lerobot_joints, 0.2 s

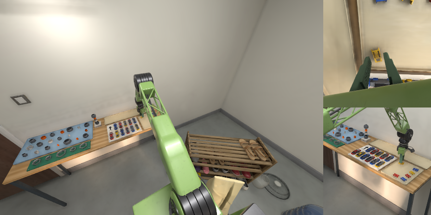R joints 5 67 77 0 36 -112, 1020 -78 25, 0 0 -100, -95 -30 0, 33. Torso joints 816. Base. Camera 17 155 931, 71 -36 -61, -45 -89 0
{"j1.pos": 4.6, "j2.pos": 66.5, "j3.pos": 76.9, "j4.pos": -0.2, "j5.pos": 36.5, "j6.pos": -111.7, "grip.pos": 32, "t1.pos": 815.8, "forward.pos": 0.0, "left.pos": 0.0, "turn_left.pos": 0.0}

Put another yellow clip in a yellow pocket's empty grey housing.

{"j1.pos": 4.6, "j2.pos": 66.8, "j3.pos": 76.8, "j4.pos": -0.2, "j5.pos": 36.3, "j6.pos": -111.7, "grip.pos": 32, "t1.pos": 815.8, "forward.pos": 0.0, "left.pos": 0.0, "turn_left.pos": 0.0}
